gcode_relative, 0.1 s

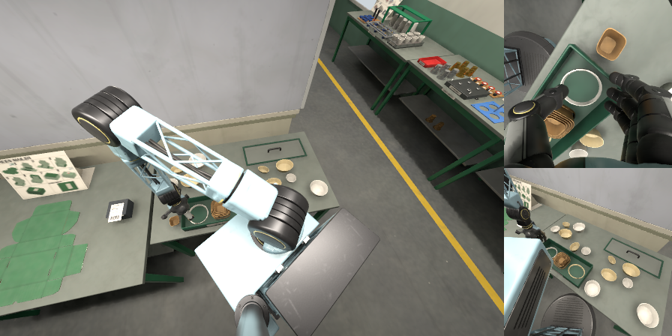R 523 215 123, 3 1 -100, 99 12 3, 69, tips 0 -48 176, 30 45 178, 0 45 178, -30 45 178. Base. Camera -8 157 1184, 40 -35 -85, -66 -75 0

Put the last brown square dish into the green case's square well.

G91 G1 X7.0 Y14.6 Z-0.6 A0.1 B-0.1 C-4.2 S68.8
